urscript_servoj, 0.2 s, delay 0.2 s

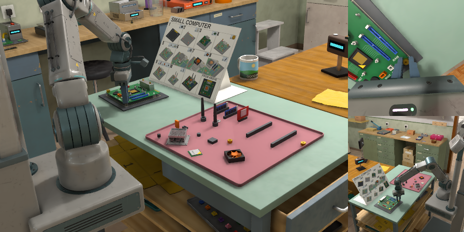R joints -76 34 -36 105 25 50 64, 387 374 36, 0 0 -100, -59 -81 0, 13. Torso joints 412. Base. Camera -265 -983 626, 49 77 -41, 83 -56 -6
servoj([-1.3246, 0.5944, -0.6263, 1.8274, 0.4447, 0.8647, 1.1178])
rq_move(225)
set_torso([0.412])
set_base([0.000, 0.000, 0.0000])

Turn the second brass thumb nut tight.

servoj([-1.3373, 0.5998, -0.6439, 1.8274, 0.4587, 0.8682, 1.1913])
rq_move(254)
